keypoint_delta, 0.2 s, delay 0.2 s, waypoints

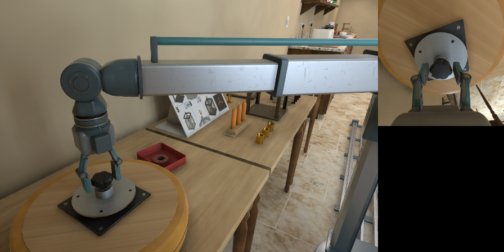R -193 337 451, 0 100 0, 76 0 65, 55. Base. Camera 1270, 0 41 91, 100 0 0

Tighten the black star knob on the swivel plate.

R500500500524499503476499496 B499500500
